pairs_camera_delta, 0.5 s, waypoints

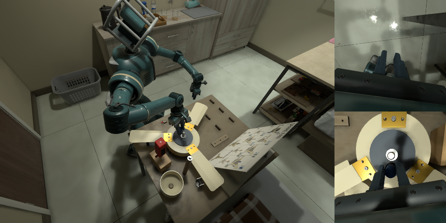R 76 102 861, 17 77 62, -69 54 -49, 26. L 229 -124 1325, -4 63 77, 19 76 -62, 18. Base. Camera 1607, 4 -64 -77

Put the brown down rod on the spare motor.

R: position x=-2 y=-10 z=-9 grip=+11 | L: position x=+0 y=+0 z=+0 rotation rx=+0.0 ry=+0.0 rz=-0.1 | base forward=+0 left=+0 turn_left=+0.0
